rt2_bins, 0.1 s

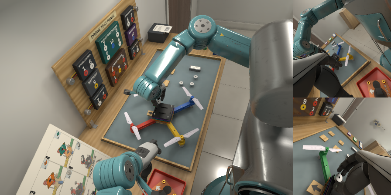R 522 -108 101, 0 0 -100, 3 -100 0, 26, tips 13 27 123, 24 67 125, 7 67 125. L 395 194 182, 0 0 -100, -8 100 0, 96, tips 15 12 123, 21 -104 125, 4 -106 125. Base. Camera 234 378 778, 38 -54 -75, -88 -47 -11

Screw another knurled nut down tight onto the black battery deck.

0 128 125 134 128 128 137 170 128 127 128 128 130 128 128 129 128 128 128 128 128 128 128 0 128 128 128 128 128 128 128 128 128 128 128 128
